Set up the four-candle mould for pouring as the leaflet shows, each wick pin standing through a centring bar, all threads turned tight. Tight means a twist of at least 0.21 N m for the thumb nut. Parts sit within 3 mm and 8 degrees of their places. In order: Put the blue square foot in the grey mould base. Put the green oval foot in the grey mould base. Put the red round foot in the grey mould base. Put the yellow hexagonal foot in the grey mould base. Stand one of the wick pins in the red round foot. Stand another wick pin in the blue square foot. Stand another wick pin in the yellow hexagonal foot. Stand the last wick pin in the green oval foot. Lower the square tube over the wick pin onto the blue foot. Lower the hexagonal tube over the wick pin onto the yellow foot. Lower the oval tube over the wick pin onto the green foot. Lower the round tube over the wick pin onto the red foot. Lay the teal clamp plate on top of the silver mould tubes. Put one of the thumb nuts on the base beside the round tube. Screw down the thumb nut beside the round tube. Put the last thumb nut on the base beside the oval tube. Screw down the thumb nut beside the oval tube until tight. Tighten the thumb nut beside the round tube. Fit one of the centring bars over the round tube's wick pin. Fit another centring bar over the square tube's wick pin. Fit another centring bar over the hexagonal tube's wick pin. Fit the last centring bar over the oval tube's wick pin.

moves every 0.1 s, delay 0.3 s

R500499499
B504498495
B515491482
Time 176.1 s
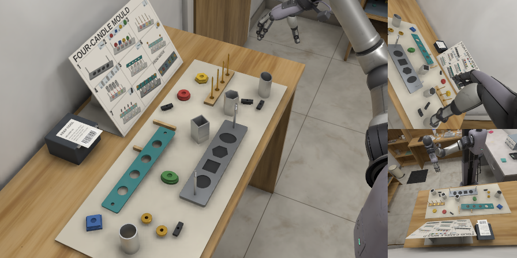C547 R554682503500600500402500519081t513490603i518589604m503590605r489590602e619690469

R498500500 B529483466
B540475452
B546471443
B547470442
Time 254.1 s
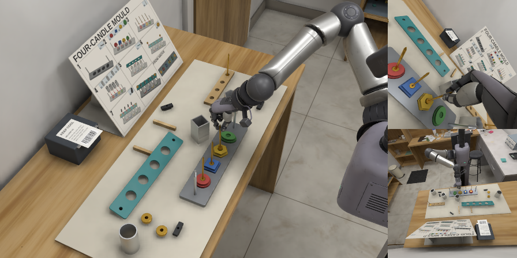C547 R516737473500600500410500544000t513532605i513546606m506537561r492534554e596669504

R500502499
hold
hold
hold
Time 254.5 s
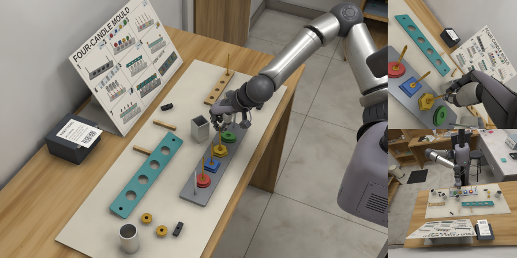C547 R516738473500600500410500544000t513532605i513546606m506537561r492534554e596669504

Rt500501499i500499499m500500499
Rt500501500i500499500m500500499
Rt500498500i500502500m500500501
Rt500497500i500503500m500500501
Rt500496500i499504500
Rt500494500i499507500
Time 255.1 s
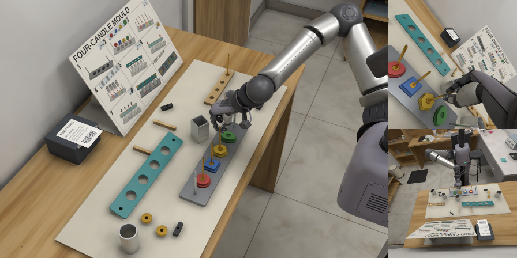C547 R516738473500600500410500544000t513531605i513547606m506537560r492534554e596669504

Rt500496500i499505500r500500501
Ri500503499m500500501
Ri500500499
hold
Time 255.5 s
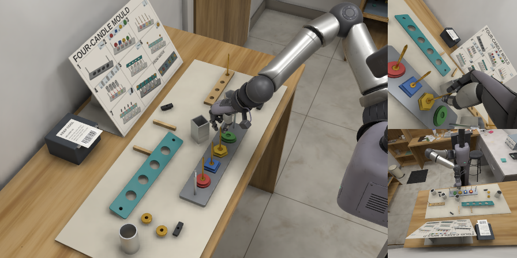C547 R516738473500600500410500544004t513527605i513551606m506537561r492534554e596669504

R500494499
R500483500
R501474506
R503471516e520499506
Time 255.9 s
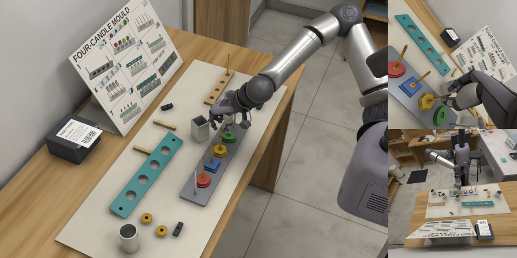C547 R516738473500600500410500544007t513525605i513553605m506537562r492534555e596669504

R505475532e526507512
R506484549
R507490562
R508495568
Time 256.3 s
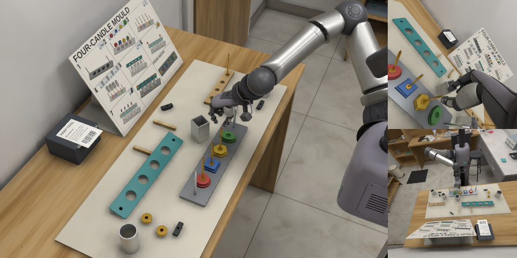C547 R517731475500600500410500544007t513525605i513553605m506537562r492534555e600667505

R509495571
R509496572e526523512
R509498572
R509500572
